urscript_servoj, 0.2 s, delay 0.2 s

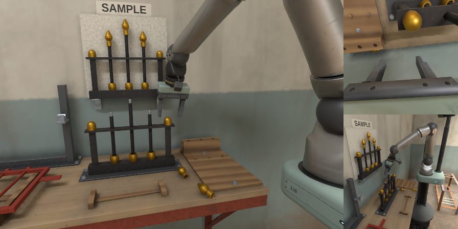R joints -5 26 -56 111 20 39 30, 400 -362 168, 7 -31 -95, 100 2 7, 68. Torso joints 479. Base. Camera 550 364 312, -21 -96 -19, -98 21 -1
servoj([-0.0855, 0.4562, -0.9833, 1.9442, 0.3467, 0.6729, 0.5280])
rq_move(98)
set_torso([0.479])
set_base([0.000, 0.000, 0.0000])

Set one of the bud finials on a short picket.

servoj([0.1443, 0.4294, -0.8686, 2.1044, 0.4273, 0.4855, 0.2952])
